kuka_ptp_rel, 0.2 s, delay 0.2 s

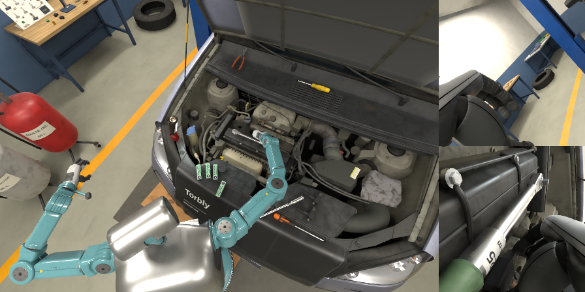R joints 86 66 -85 58 110 -27 -87, 665 -585 846, 49 -51 -71, 67 74 -7, 36, tips 13 11 124, 15 79 125, 6 45 63. L joints -24 90 69 133 65 -65 48, 500 361 1119, 50 0 -87, -87 0 -50, 46, tips 15 -16 124, 21 -77 125, 4 -77 125. Torso joints 205. Base. Camera 4 -256 2006, 48 -3 -88, -19 -98 -7

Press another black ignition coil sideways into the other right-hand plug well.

R: PTP_REL {A1 -0.75, A2 -0.72, A3 0.57, A4 -1.25, A5 0.87, A6 -0.15, A7 -1.25}
R: GRIP(21.5)
L: PTP_REL {A1 0.00, A2 0.09, A3 0.00, A4 0.00, A5 -0.02, A6 -0.03, A7 0.08}
L: GRIP(45.8)
